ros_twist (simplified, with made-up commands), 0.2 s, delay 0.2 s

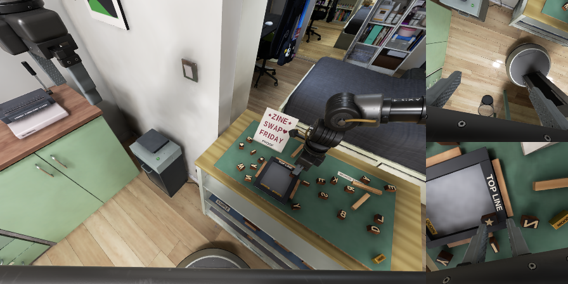R 473 -331 54, 1 0 -100, 76 -65 0, 30. L 410 271 449, 0 0 -100, -52 -86 0, 110. Camera 127 1 629, 64 1 -77, 1 -100 0

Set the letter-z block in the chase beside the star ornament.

right_twist: {linear: {x: 0.044, y: -0.073, z: -0.024}, angular: {x: 0.01, y: 0.00, z: -0.50}}
right_gripper: {position: 0.037}
left_twist: {linear: {x: 0.000, y: 0.000, z: 0.000}, angular: {x: 0.00, y: 0.00, z: 0.00}}
left_gripper: {position: 0.110}
